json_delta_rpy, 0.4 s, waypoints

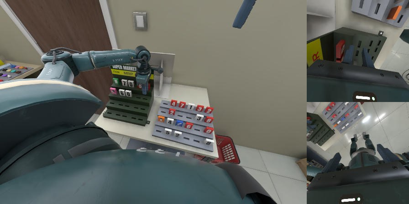R 288 -3 539, 0 0 -100, 0 -100 0, 110. L 437 363 159, 0 -1 -100, -93 -38 0, 27. Base. Head 37 47. Camera 93 48 558, 55 41 -73, 60 -80 0

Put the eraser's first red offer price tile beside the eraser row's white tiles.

{"right": {"position": {"x": 0.0, "y": -0.1, "z": 0.0}}, "left": {"position": {"x": 75.1, "y": -148.7, "z": -16.1}, "rotation": {"roll": -0.3, "pitch": -0.2, "yaw": -1.0}}, "base": {"forward": -0.1, "left": -0.1, "turn_left": 0.0}, "head": {"pan": -0.1, "tilt": -0.1}}
